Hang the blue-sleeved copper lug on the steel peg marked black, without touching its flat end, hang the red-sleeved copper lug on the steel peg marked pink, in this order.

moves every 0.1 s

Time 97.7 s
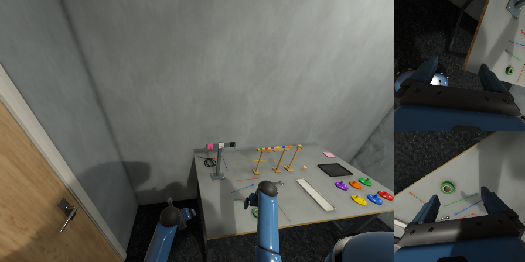C530 R577690357503598518402499518094e553660275 L480689344518589543590468528094e446661246

hold
hold
B502502498
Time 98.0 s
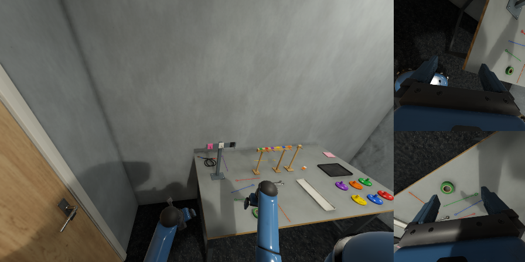C530 R577690357503598518402499518094e552660275 L480689344518589543590468528094e446661246

B505504496
B507506493
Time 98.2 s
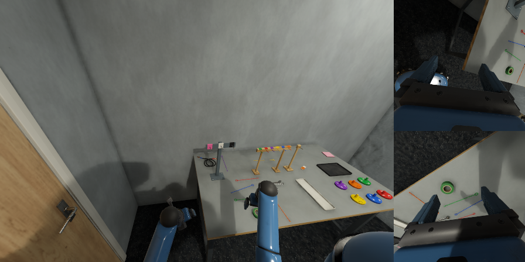C530 R577690357503598518402499518094e552660276 L480689344518588543590468528094e446661247

B509508491
B511510490
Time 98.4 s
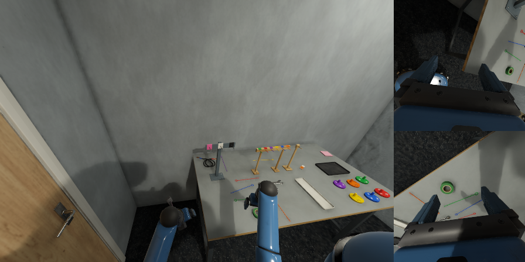C530 R577690357503598518402499518094e553660275 L480689344518589543590468528094e447661246

B514512488
B516514486
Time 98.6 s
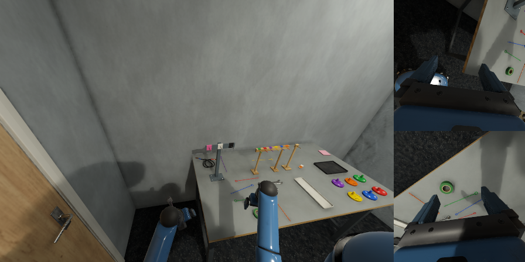C530 R577690357503598518402499518094e553660275 L480689344518588543590468528094e447661246

B517515484
B519517482
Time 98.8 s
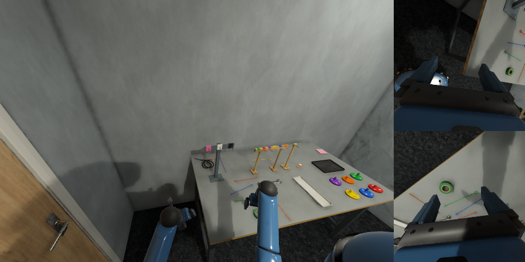C530 R577690357503598518402499518094e553660275 L480689344518589543590468528094e447661245

B522519480
B524520478
